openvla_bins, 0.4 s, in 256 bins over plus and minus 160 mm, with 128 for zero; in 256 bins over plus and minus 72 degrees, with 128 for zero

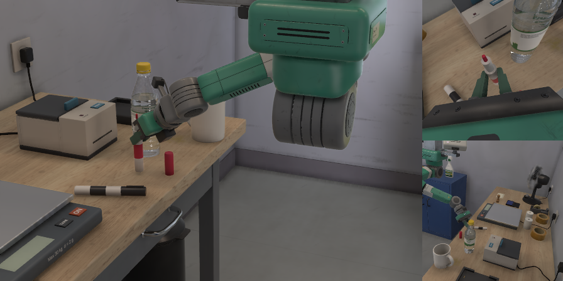R -173 -7 1710, -55 39 74, 70 -26 66, 21. Camera 723, -1 -93 -37

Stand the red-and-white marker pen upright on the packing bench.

128 131 129 128 128 128 2
